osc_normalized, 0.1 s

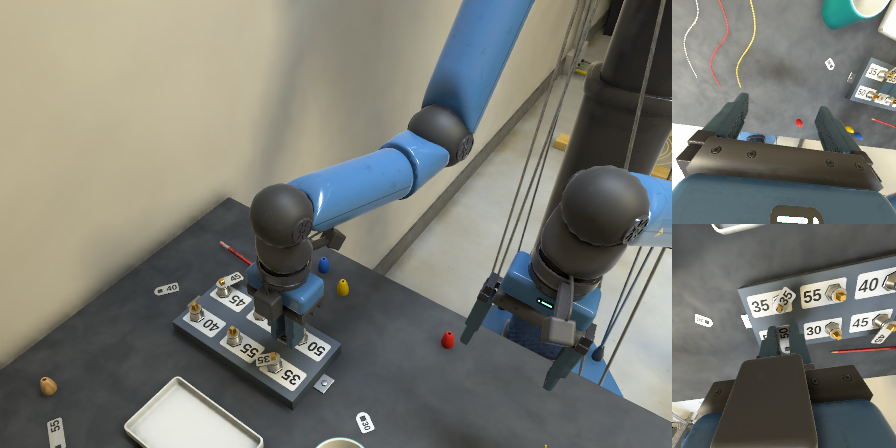R 531 -388 922, 2 -2 -100, -20 -98 1, 18. L 519 -92 1027, 13 -16 -98, -12 -98 15, 94. Camera 968 -121 1602, -67 -29 -68, -40 92 0

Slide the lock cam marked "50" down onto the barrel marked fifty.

[0.000, 0.002, -0.012, 0.000, 0.000, 0.000, 1.00, 0.000, 0.000, 0.000, 0.000, 0.000, 0.000, -1.00]
